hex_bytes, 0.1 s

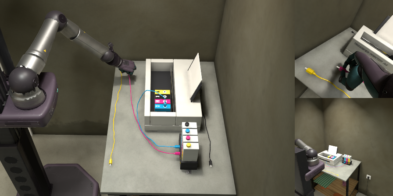R -113 1398 1522, -2 98 21, 99 -1 16, 2, tips 18 34 107, 19 56 109, 6 46 62, -10 42 56, -22 42 51. Base. Camera 1448, 0 73 69, 100 0 0

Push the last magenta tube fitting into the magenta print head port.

77884F6F77FB6EB799FFF8048197F58057E77EA8007F480C800800800800800800800800800
